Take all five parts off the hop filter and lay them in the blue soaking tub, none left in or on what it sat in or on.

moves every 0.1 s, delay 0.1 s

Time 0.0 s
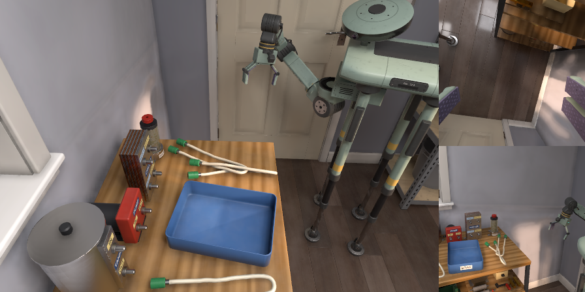C542 R543665535486597478403482483120e581661613

hold
R500498500
R500494500e500494500
R500488500e500488500
R500482500e500482500
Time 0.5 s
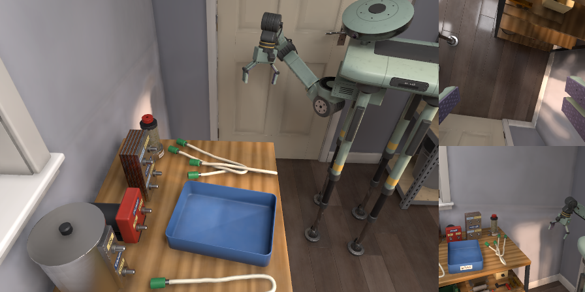C542 R543663535486597478403482483120e581660613

R500477500e500478499
R500474500e500475498
R500475500e500476499
R500476500e500477500
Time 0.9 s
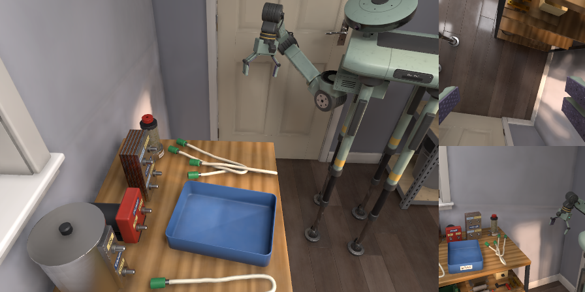C542 R543654535486597478403482483120e581651613

R500478500e500478500
R500479500e500479500
R500480500e500479500
R500478500e500478500
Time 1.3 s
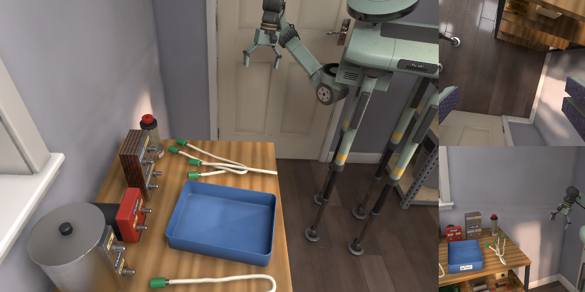C542 R543645535486597478403482483120e581642612

R500478500e500478500
R500478500e500478500
R500479500e500479500
R500479500e500479500
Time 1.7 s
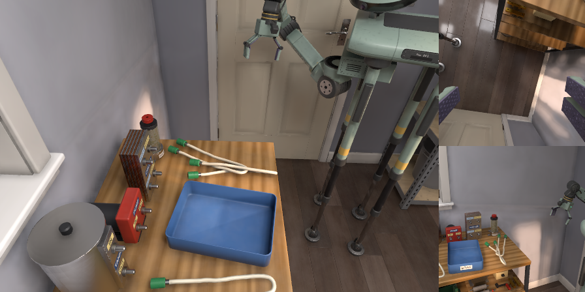C542 R543636535486597478403482483120e581633612

R500480500e500479500
R500479500e500479500
R500481500e500480500
R500480500e500480500
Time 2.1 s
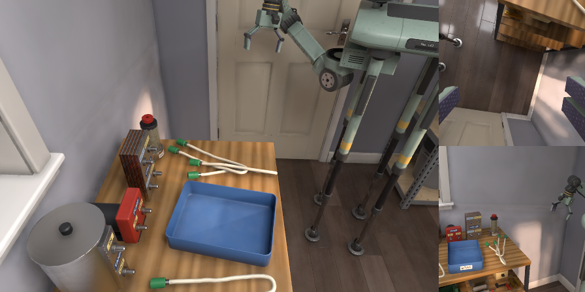C542 R543627535486597478403482483120e581624612

R500480500e500480501
R500483500e500482502
R500490500e500487502
R500497500
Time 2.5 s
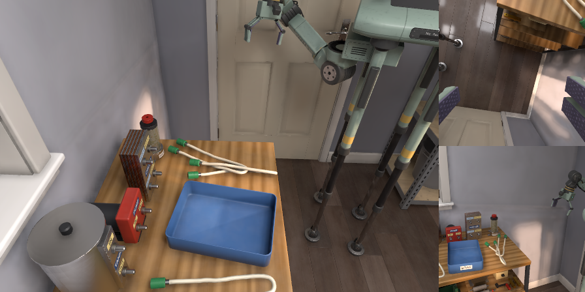C542 R543620535486597478403482483120e581616613

hold
hold
hold
hold
hold
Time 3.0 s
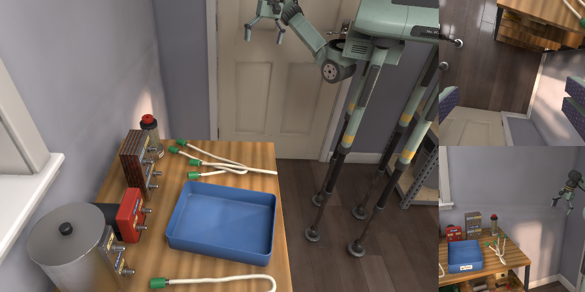C542 R543620535486597478403482483120e581615613

B502504505
B504511512
R499500499 B506519520
B509526527
B511532534
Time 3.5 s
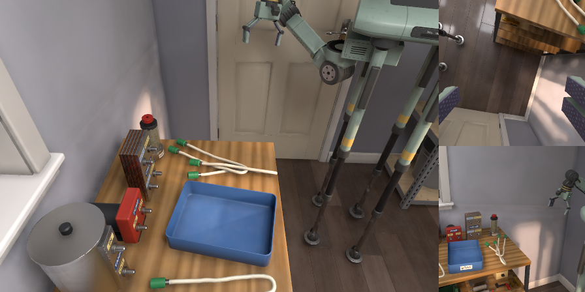C542 R540620528486597478404482480120e576615607

B512537540
B513541543
B514542545
B514542545
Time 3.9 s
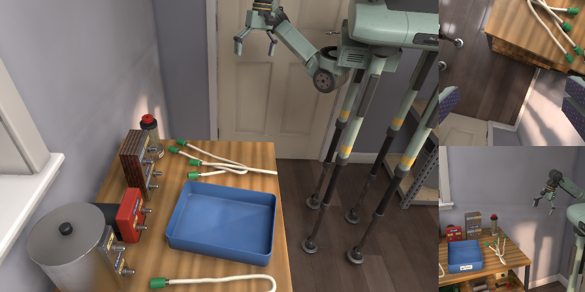C542 R530619501489597477406482470120e557615584

B513541545
B512539542
B511536538
B510530532
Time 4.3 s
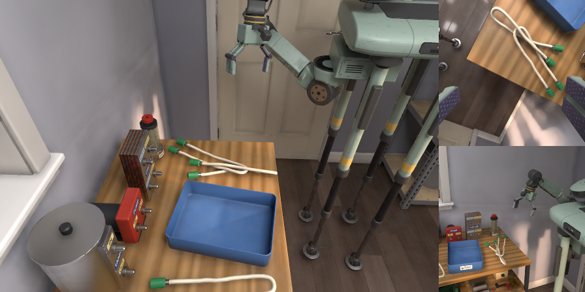C542 R523619468492597476411482458120e539615554

B508524526
B506516518
B503509510
hold
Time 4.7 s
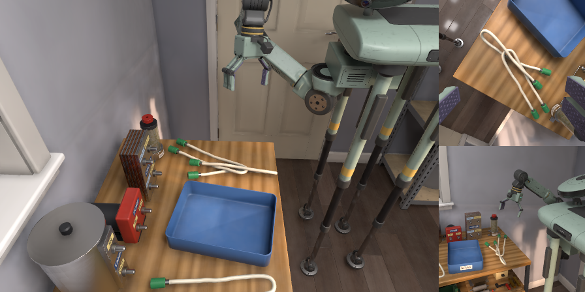C542 R520620448494597475414482451120e530615534

hold
hold
hold
hold
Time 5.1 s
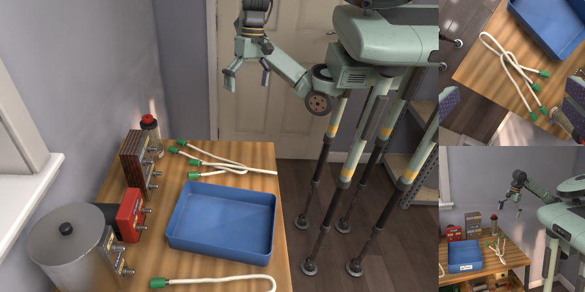C542 R520619447494597475415482451120e530615533

hold
hold
R490504501500513497460
R480509502499527494460
R470514503498541492460
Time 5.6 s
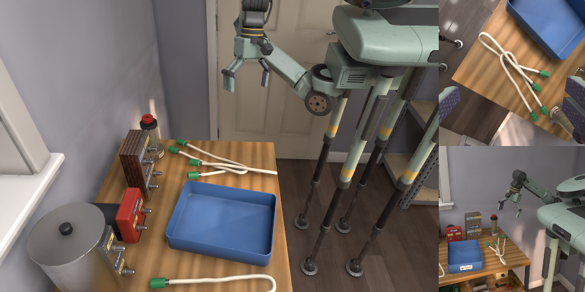C542 R519620446494597475412483456120e530615534

R464517504497549490460
R459518504497555489462
R458518504496556489500e503497501
R458518504496557490500e495504497
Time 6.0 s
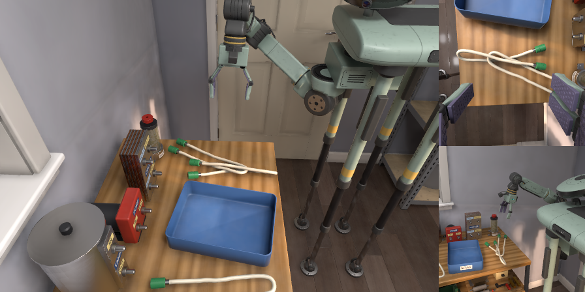C542 R505626448492597477402497520090e535610537

R458519504496557490500e490510495
R458518504496557490500e492505493
R458516503495557491500e490507492
R458514503495557491500e491503490
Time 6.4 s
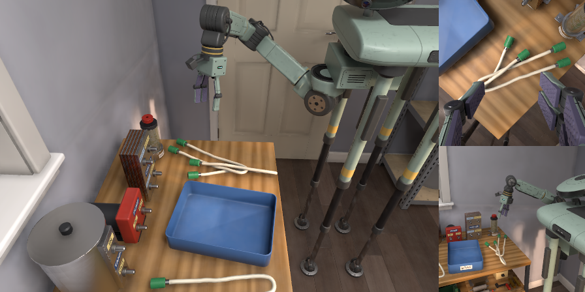C542 R488634450489597479447512584070e532613535

R457513504495557491500e488507487
R456511504495557492500e489505485
R457509503494556492500e491500483
R455505504494558492500e488503480
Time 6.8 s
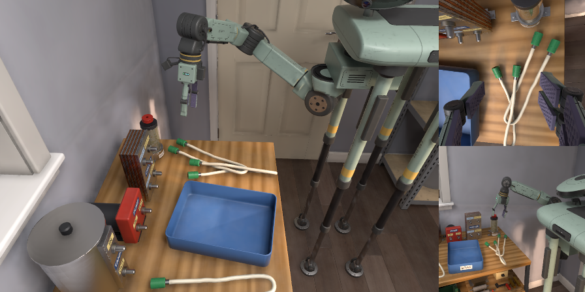C542 R470639452487598482525521594070e528615530

R456503504494557493500e486505476
R456503503494555493500
R460501503494551494500
R467499502495542496500
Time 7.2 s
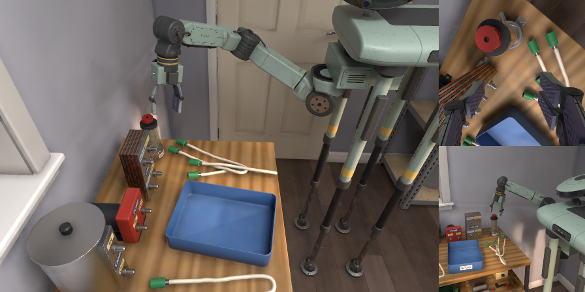C542 R452642454486598485587519545070e523616520

R477499501497529498500
R487500501498516499500
R495500500499506500500
hold
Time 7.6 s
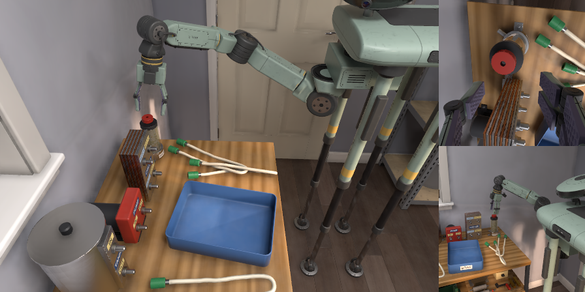C542 R442641455485598487599516501070e520615512

hold
R498504502501511497484
R494508504502525493500
R491513506503538489500
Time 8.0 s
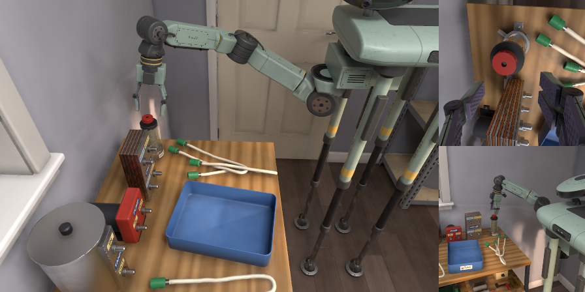C542 R442642455485598488599515495069e520615511

R490515506504544488500
R491515506504540490500
R493514504505532493500
R496516503503519496500
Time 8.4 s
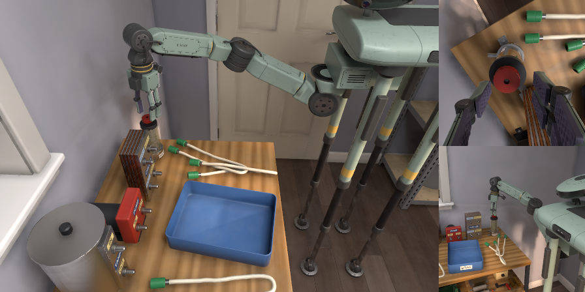C542 R438648458497600497582501443054e516617497

R498518501501507499471
R500513501
hold
hold
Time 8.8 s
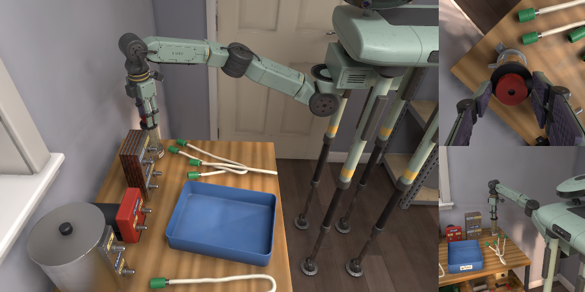C542 R437654459500600500571500430048e515620496

hold
hold
hold
hold
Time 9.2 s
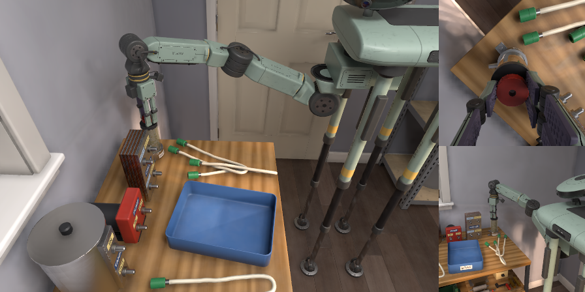C542 R437654459500600500571500430035e515620496

R501500499500495500500
R501499499500475500500
R501499499500453500500
R501499499501441500500
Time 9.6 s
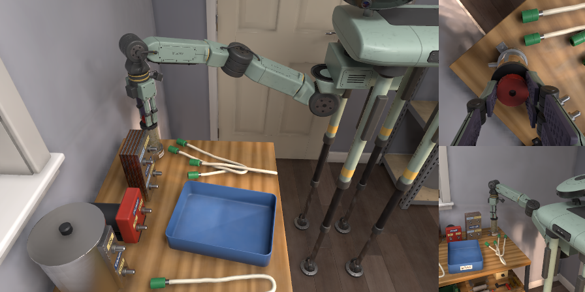C542 R437654459500600500580500440035e515620496

R501499499501438500500
R501499499501437500500
R501499499500437500500
R501499499500437500500
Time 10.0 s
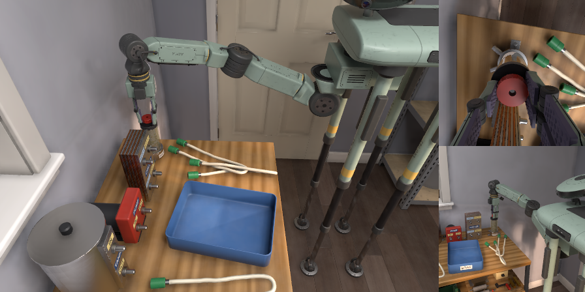C542 R437654459499600500598501519035e514621496

R501499499500438500500
R501499500500438500500
R500499500500436500500
R500499500501437500500
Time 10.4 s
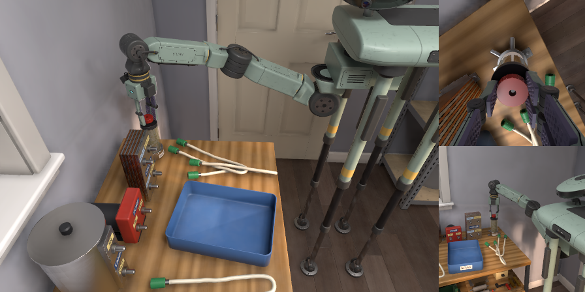C542 R437654459499600500547501588035e514621497

R500498499501438500500
R500498499501437500500
R500498499501439500500
R500498500500437500500
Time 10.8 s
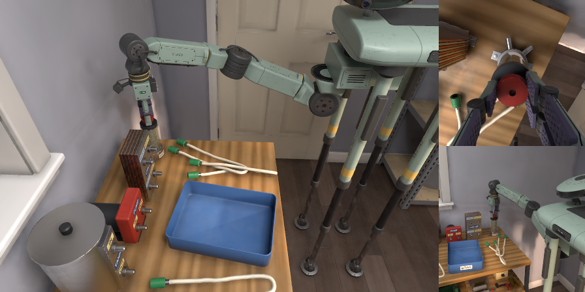C542 R437654459500600499462501593035e514622497

R500498499500438500500
R499498499500438500500
R499498499500438500500
R499498499500438500500
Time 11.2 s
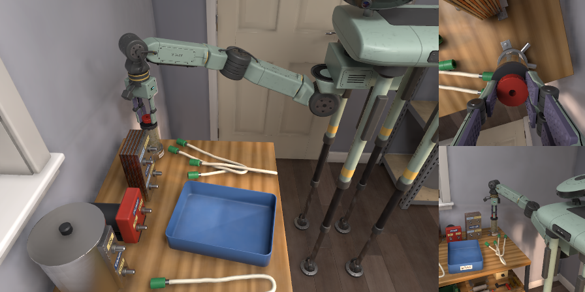C542 R437654459501600500405501530035e514623496

R500498499500437500500
R500498498500438500500
R500498498500438500500
R500498498500437500500
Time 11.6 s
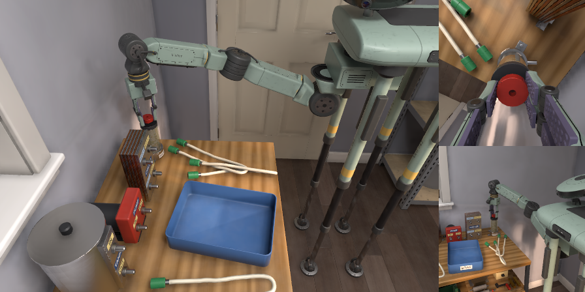C542 R437654459501600500415501447035e513623495

R500498498500438500500
R500497498500437500500
R500497498500442500500
R500497498500462500500
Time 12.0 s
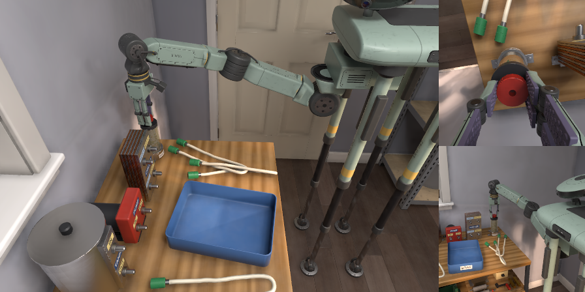C542 R437654459500600500488500401035e513624495

hold
hold
R501497498500500500500
hold
R501497498500500500511
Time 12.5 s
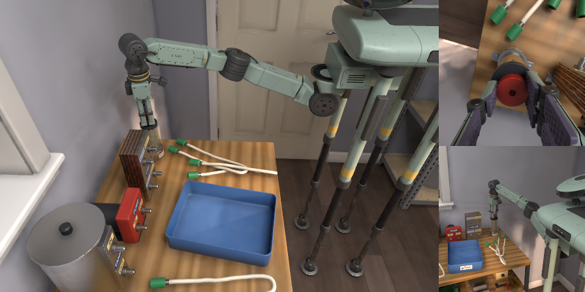C542 R437654459500600500522500402035e513624495

hold
hold
hold
R499501501500505500500
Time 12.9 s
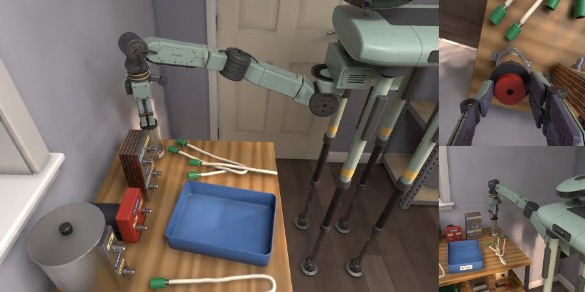C542 R437653458500600500522500402046e513623495

R499502501500525500500
R500502500500548500500
R501502500500561500500
R500501500500563500500
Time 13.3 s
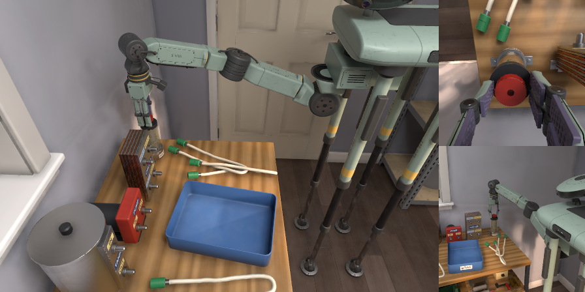C542 R437654459500600500477500403046e513623495

R500500500500563500500
R500499500500564500500
R500499500500564500500
R500500500499563500500
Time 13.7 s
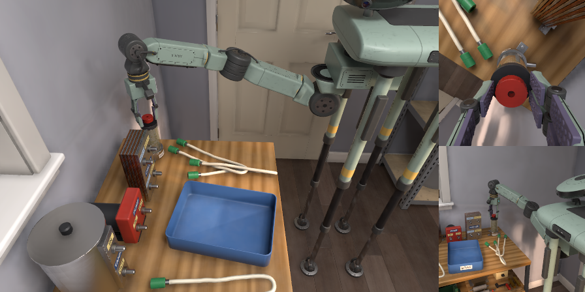C542 R437654459501600500410501456046e513623495

R500500500500564501500
R500500501500564500500
R500500500500563500500
R500500499500563500500
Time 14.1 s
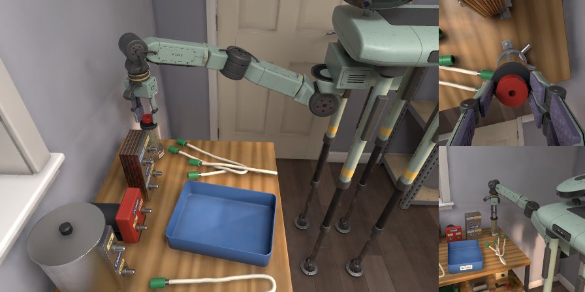C542 R437654459500600500410501544046e514622495

R500500499500564501500
R500500500500564501500
R500500501500564500500
R500500500499564500500
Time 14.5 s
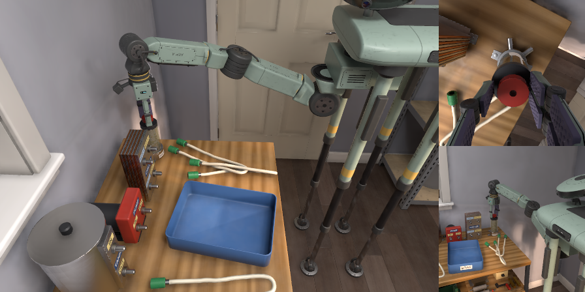C542 R437654459499600500477500597046e514622496

R500500500499564500500
R500500501500564500500
R500500500500563500500
R500500499500564500500
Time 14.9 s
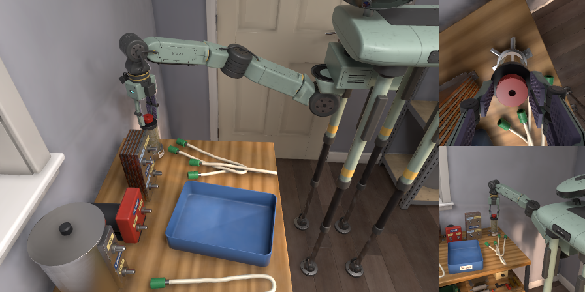C542 R437654459500600500562500578046e514621496

R500500500500565500500
R500500500500560500479
R500500500500539500500
R500500500500516500500
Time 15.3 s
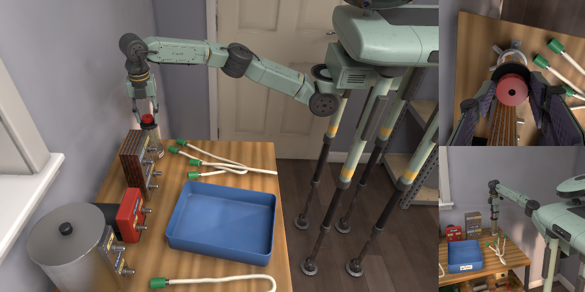C542 R437654459500600500600500505044e515620496

hold
hold
hold
R500500500500496500500
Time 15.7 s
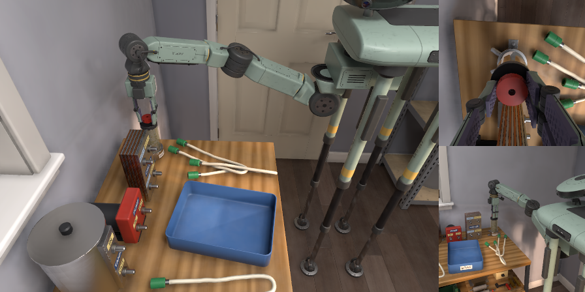C542 R437654459500600500600500499036e515620496

R500500500500475500500
R500500500500452500500
R500500500500439500500
R500499500500437500500
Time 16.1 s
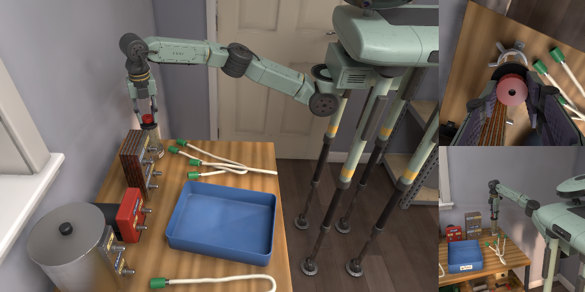C542 R437654459499600500591501542036e515620496

R500499500501437500500
R500499500501436500500
R500499499500436500500
R500499499500437500500
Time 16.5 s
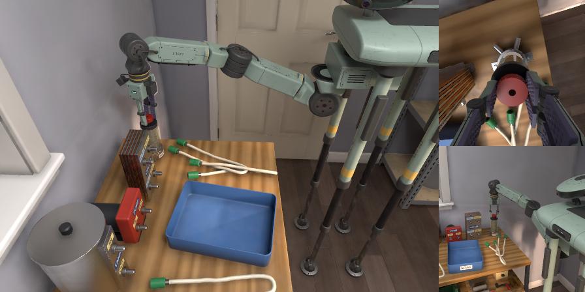C542 R437654459499600500525501597035e514621497

R500499499500435500500
R500499499501437500500
R500499499500435500500
R500499499500436500500
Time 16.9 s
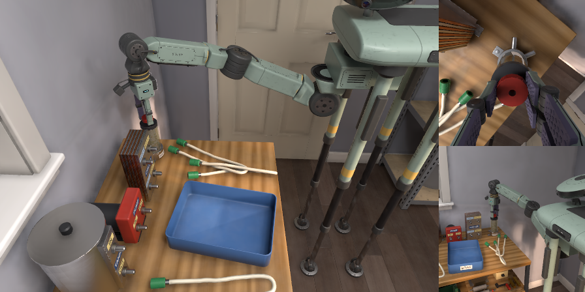C542 R437654459500600500439501579035e514622496

R500499499500437500500
R500498499500437500500
R500498499500437500500
R500498499500437500500
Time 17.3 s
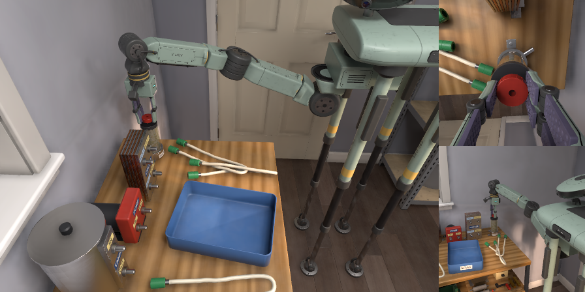C542 R437653459501600500400501502035e514623495

R500498499500437500500
R500498499500435500500
R500498498500436500500
R500498498500437500500
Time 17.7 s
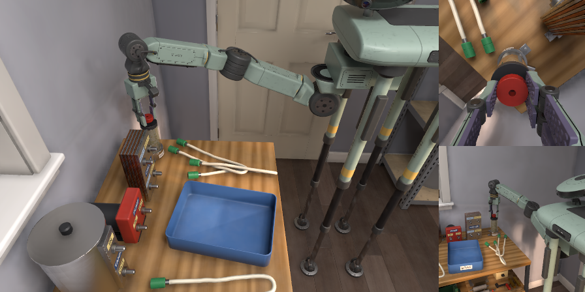C542 R437653459500600500436500423035e513623495

R500498498500436499500
R500498498500440499500
R500498498500460500500
hold
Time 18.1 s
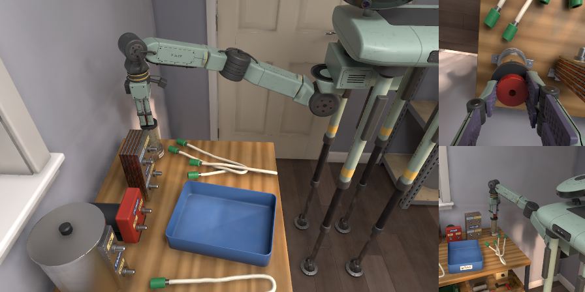C542 R437653459501600500515500401035e513623495

R501498499500497500500
hold
hold
R501498498500500500511
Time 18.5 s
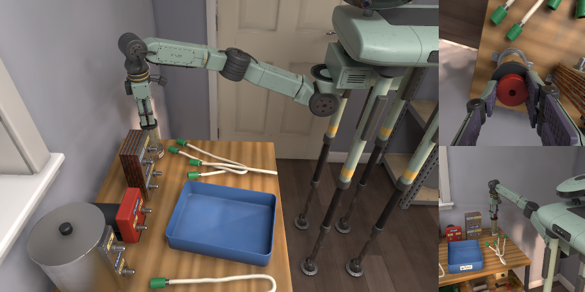C542 R437653459501600500522500402035e513623495

hold
hold
R500499500
R499501501500505500500
